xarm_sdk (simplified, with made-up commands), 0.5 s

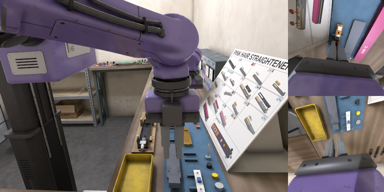R 438 -336 121, 0 0 -100, 100 -3 0, 13. L 550 164 30, 0 0 -100, -100 2 0, 7. Base. Camera 423 -661 348, -10 94 -32, 99 9 -7
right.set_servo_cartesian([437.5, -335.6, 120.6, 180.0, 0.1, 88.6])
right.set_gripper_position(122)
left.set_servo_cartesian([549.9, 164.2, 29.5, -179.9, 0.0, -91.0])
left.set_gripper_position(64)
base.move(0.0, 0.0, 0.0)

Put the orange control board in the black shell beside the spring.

right.set_servo_cartesian([437.5, -335.5, 120.6, 180.0, 0.1, 88.6])
left.set_servo_cartesian([534.4, 145.9, 55.4, -179.9, -0.3, -91.0])
left.set_gripper_position(0)
